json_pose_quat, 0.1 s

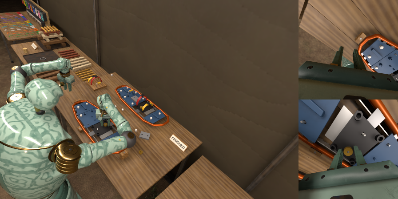R 472 -36 876, 0 -1 -100, -72 69 0, 33. L 453 370 953, 0 1 -100, 34 -94 -1, 29. Base. Camera -77 -744 1829, 64 45 -62, 65 -75 12
{"right": {"position": [0.472, -0.036, 0.876], "rotation": [0.000, 0.392, -0.920, 0.003], "gripper": 0.033}, "left": {"position": [0.453, 0.370, 0.953], "rotation": [0.004, -0.985, -0.171, 0.001], "gripper": 0.029}, "base": [0.000, 0.000, 0.000]}

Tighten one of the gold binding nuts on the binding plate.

{"right": {"position": [0.472, -0.036, 0.875], "rotation": [0.001, 0.587, -0.810, 0.003]}}
